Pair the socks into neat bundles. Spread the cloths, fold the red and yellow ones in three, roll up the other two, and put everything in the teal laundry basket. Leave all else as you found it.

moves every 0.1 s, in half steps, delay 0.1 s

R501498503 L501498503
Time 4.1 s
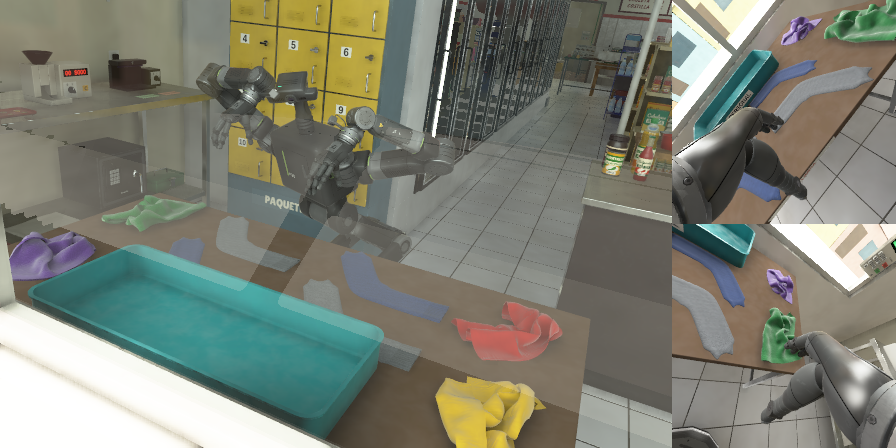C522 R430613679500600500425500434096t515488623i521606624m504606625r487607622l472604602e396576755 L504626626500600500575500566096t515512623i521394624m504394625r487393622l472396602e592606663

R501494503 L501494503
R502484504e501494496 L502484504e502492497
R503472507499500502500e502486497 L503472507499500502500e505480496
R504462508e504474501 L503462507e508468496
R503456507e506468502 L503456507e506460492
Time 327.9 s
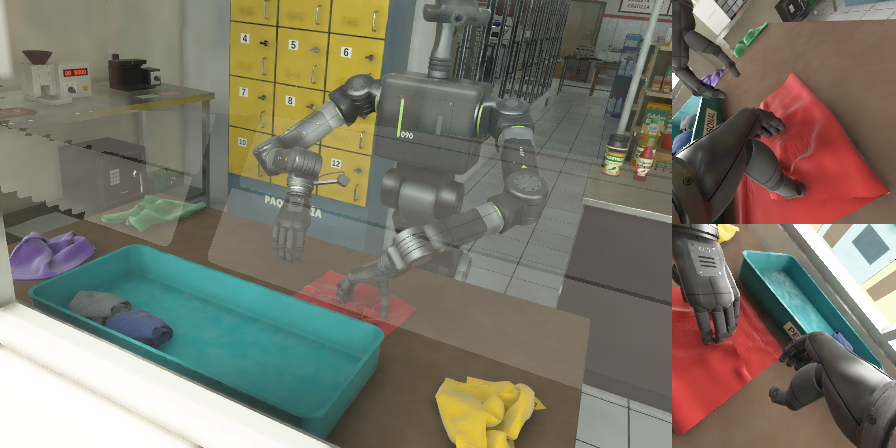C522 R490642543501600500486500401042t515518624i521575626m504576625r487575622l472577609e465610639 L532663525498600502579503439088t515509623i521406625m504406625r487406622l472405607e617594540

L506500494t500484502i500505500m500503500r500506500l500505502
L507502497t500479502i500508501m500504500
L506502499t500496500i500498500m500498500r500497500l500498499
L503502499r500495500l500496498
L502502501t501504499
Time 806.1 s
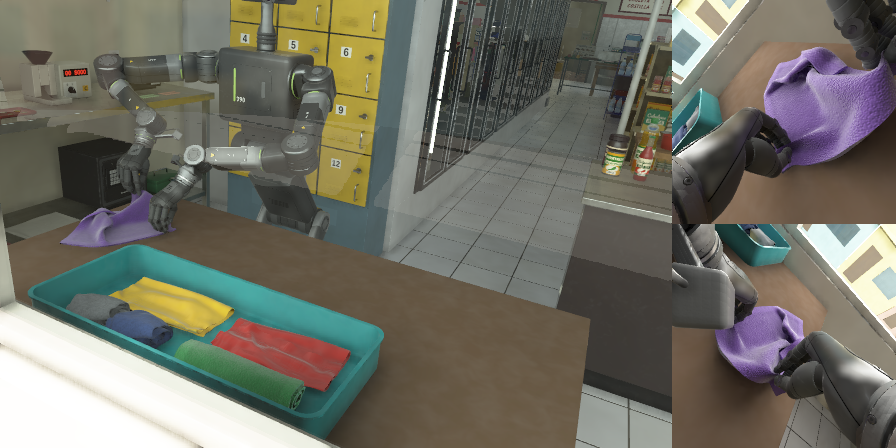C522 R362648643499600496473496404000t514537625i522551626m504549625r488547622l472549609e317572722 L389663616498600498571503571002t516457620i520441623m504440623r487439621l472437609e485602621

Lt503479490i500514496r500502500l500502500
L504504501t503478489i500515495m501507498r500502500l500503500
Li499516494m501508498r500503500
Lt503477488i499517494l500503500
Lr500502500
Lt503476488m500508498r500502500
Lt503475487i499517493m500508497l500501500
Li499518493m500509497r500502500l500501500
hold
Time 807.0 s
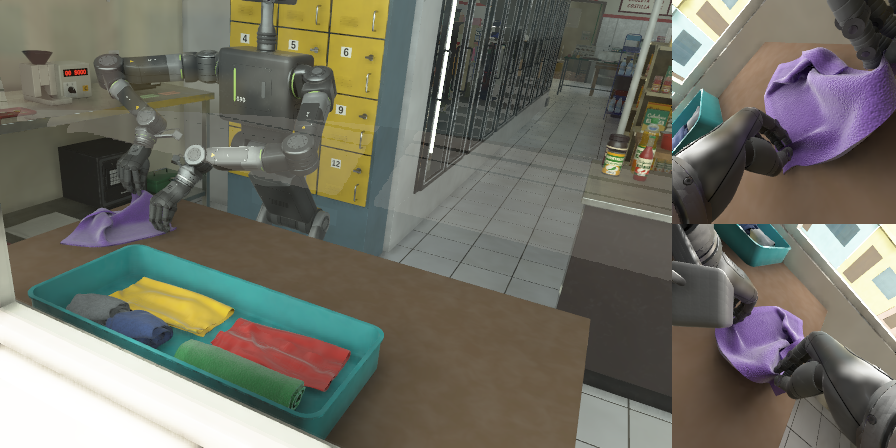C522 R362647643499600496473496404000t514537625i522551626m504549625r488547622l472549609e317572722 L389663616498600498571503571001t517457621i522441625m504442624r487445621l472443609e486602621

Lt503474487l501501500
Lr500501500
L503504502i497519492m500509496l500501500
R500498500500502500500 L506498502t502473486r500501500l500501500
R498498499500504500500 L512490501500498500500l500501500
R497498498500508500500 L518476498500494500500m501510496r500501500l500501500
R497498498500510500500 L521464497500492500500i500521492
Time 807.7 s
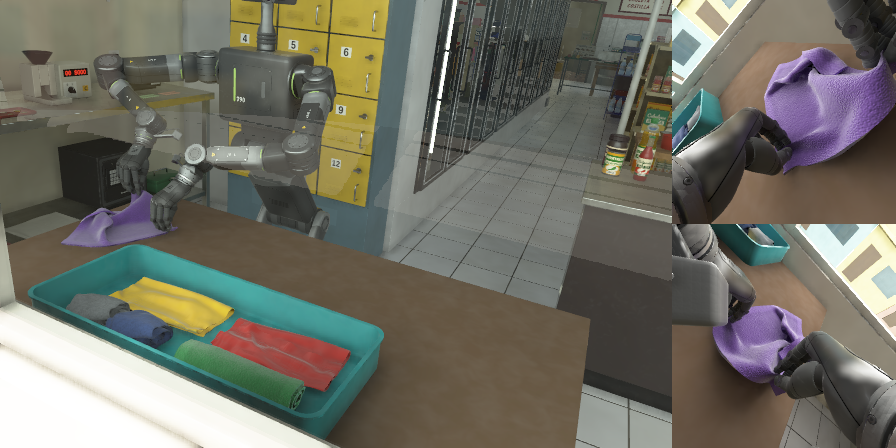C522 R361648643499600496472496404000t514537625i522551626m504549625r488547622l472549609e317573722 L390663616498600498571503571000t516457622i520440625m503442625r487446622l472445609e486602621

R498498499502512501500 L523460498500494500500
R498498499502510501500 L523462498500494500500r500501500
R497498498500510500500 L518466498500494500500t505472485l500501500
R497498498500508500500 L516470498500494500500
R498498499500506500500 L513476499m501510496
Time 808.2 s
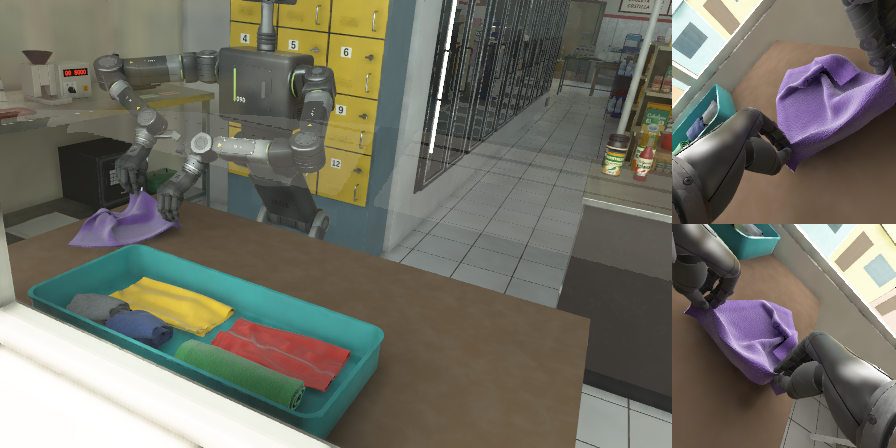C522 R360648642499600497462496407000t514537625i522551626m504550625r488547622l472549609e318573721 L395654615498600498566503575000t515457622i517441625m504443625r487448622l472446609e491599619

R500498500500504500500 L510484500500498500500
R500498500 L506492499i503521492
Lr500501500
Li500521491m500510495l500501500
Lt502471484m500511495
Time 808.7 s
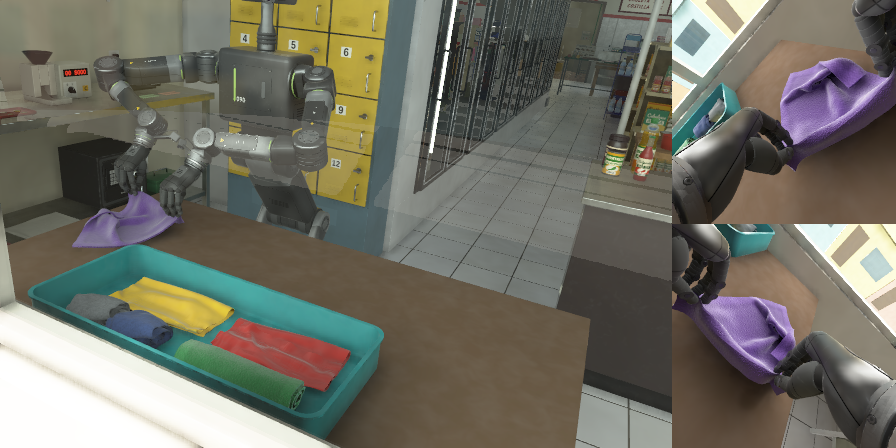C522 R360648642499600497459497409000t514537624i522551626m504550625r488547622l472549609e318574720 L397650614498600498565503576000t517457622i526442626m505443625r487448622l472446609e492597618

Li493519492r500501500
Lt504472485
Li496520491
Li498521491l500501500
Lr500501500
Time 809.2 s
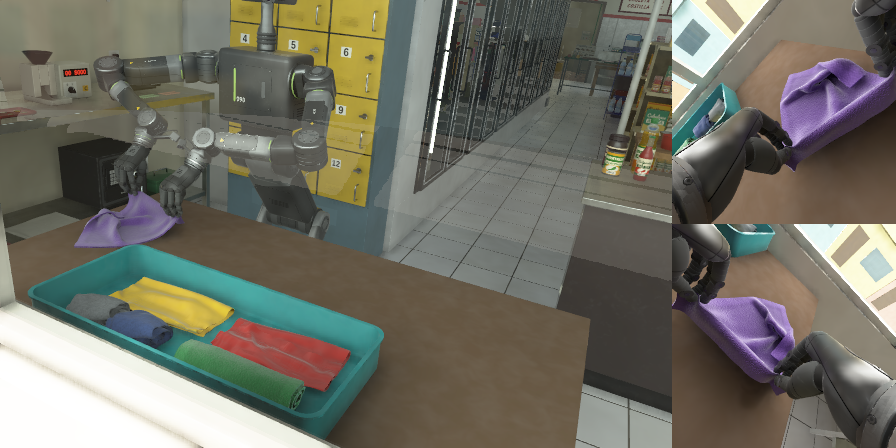C522 R360648642499600497459497409000t514537624i522551626m504550625r488547622l472549609e318574720 L397650614498600498565503576000t515456622i523442626m504443625r487449622l472447609e492597618

Lt504472485i492515493m500512495
hold
hold
Li493516493
Lt506472484
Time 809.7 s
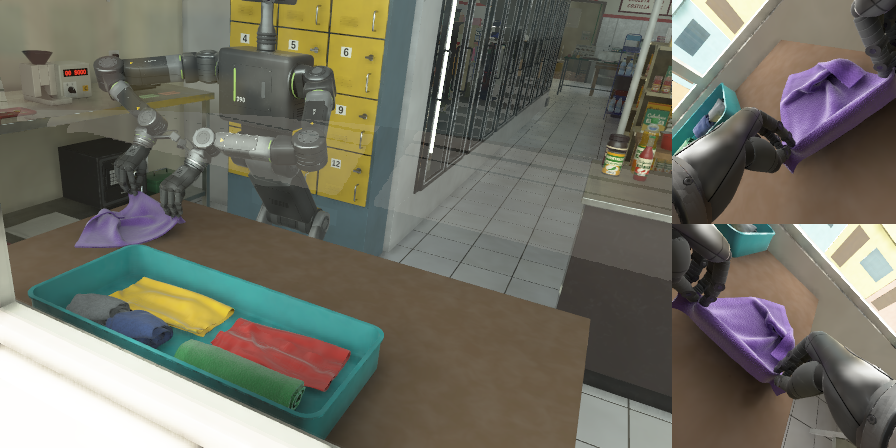C522 R360648642499600497459497409000t514537624i522551626m504550625r488547622l472549609e318574720 L397650615498600498565503576000t514454622i526447625m503443626r487450622l472448609e492597618

Li495517492
Li497519491l500501500
Li495518491r500501500
hold
Li498519491m502513494
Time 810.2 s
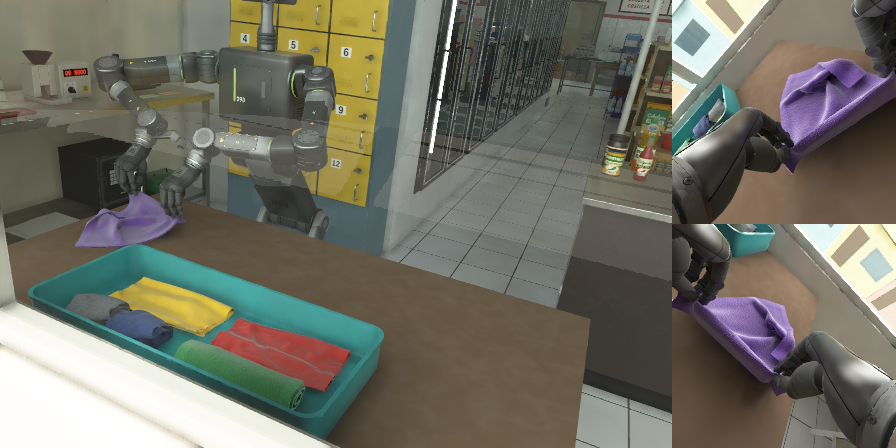C522 R360648642499600497459497409000t514537624i522551626m504550625r488547622l472549609e318574720 L397650615498600498565503576000t512454622i521445625m503443626r487451622l472449609e492597619

hold
hold
hold
R499484497499500502500 L504482498e499486494
R497468493498500503500 L502466494497498501500e500478490
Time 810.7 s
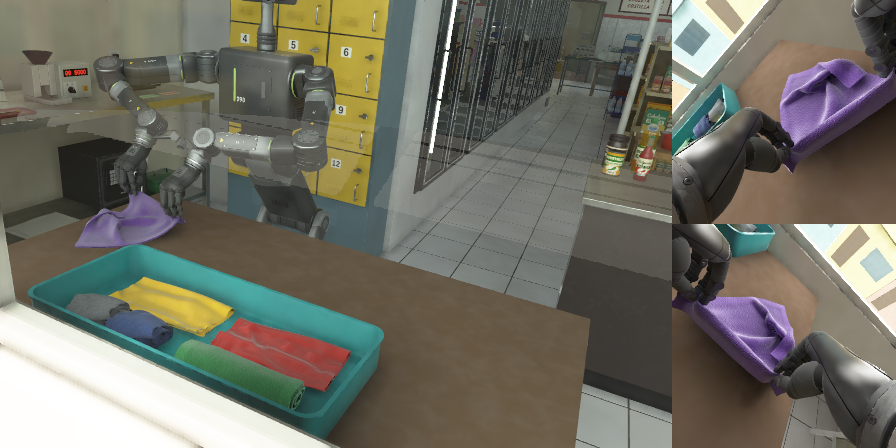C522 R360648642499600497459497409000t514537624i522551626m504550625r488547622l472549609e318574720 L397650615498600498565503576000t512454622i523446625m504442626r487451622l472449609e492597619

R496448485495500504500 L502446487493498503500
R493438481495500504500 L500434483493498503500
R492432476495500504500e498464496 L498426477495498504500
R491432474495500504500e498462496 L498426477495500504500
R490434472494500506500e502470494 L500430476493500503500
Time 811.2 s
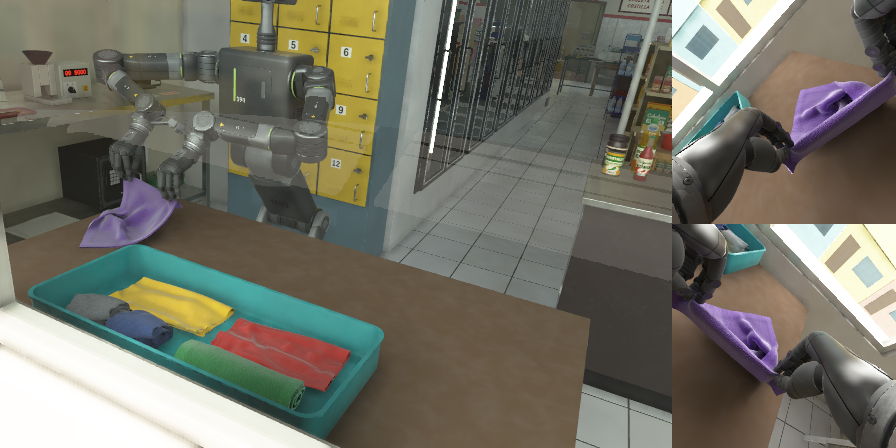C522 R358634637496600493460492409000t514537624i522551626m504550626r488547622l472549609e317568720 L396635610495600494563508577000t512454622i523446625m504442626r487451622l472449609e492591616

R490434472494500506500e502470494 L499428473493498503500
R491434470493500503500 L497430469492498504500
R489440471495500504500 L499436470493498503500
R489436466494500506500 L498432467492498504500
R489438466494500506500 L498436467493498503500e497464493
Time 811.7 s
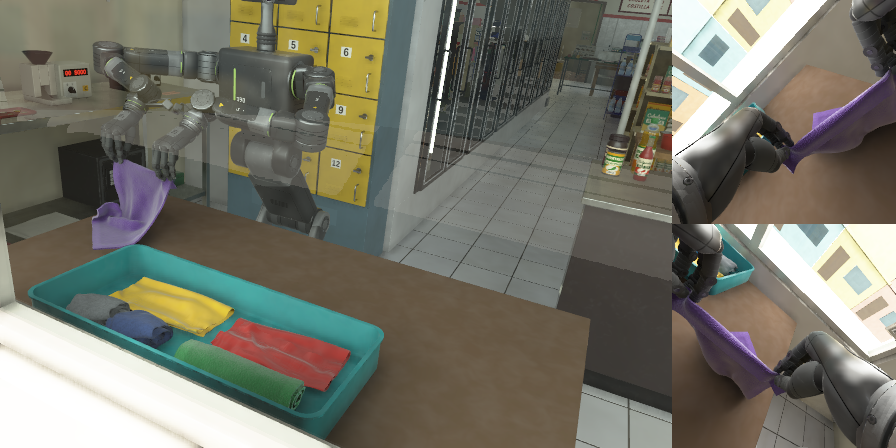C522 R355618628492599488460486409000t514537624i522551626m504550626r488547622l472549609e318560718 L394618603492599488562514577000t512454622i523445625m504442626r487451622l472449609e492583613

R487440465492500504500 L497440464493498503500e497464493
R486442464492500504500 L495438465492498504500
R486446464495500504500 L496440463492498504500
R487444462495500504500e509472487 L496442463493498503500
R485446461495498504500 L495446461495498504500e492470497
